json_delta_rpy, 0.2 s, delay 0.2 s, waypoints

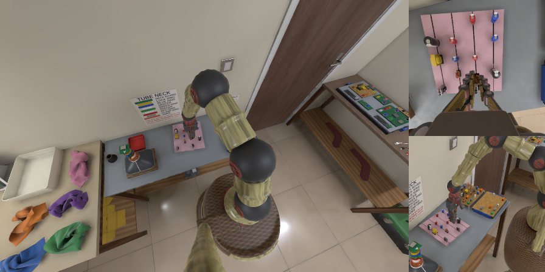R 551 157 87, 1 0 -100, -6 -100 0, 9. Camera 43 180 1001, 47 -11 -88, -22 -97 0

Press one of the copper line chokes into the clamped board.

{"arm": {"position": {"x": -1.2, "y": -67.6, "z": 20.4}, "rotation": {"roll": -0.4, "pitch": 0.4, "yaw": -20.2}, "grip": 0.00}}
